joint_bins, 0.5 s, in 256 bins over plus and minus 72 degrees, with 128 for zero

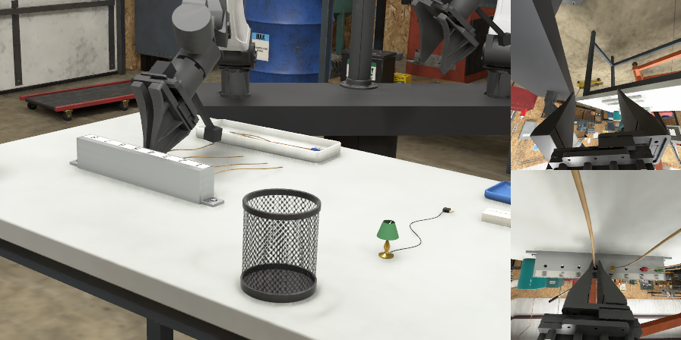R joints -13 45 76 10 113 22, 632 -484 26, 59 -54 -60, 70 72 5, 8. L joints 37 -8 118 43 61 -32, 270 68 109, 4 -62 -78, 97 21 -13, 75. Camera 1857 -494 389, -95 13 -30, 12 99 3

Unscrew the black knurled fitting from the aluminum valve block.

142 166 64 175 181 91 11 128 128 128 128 128 128 255
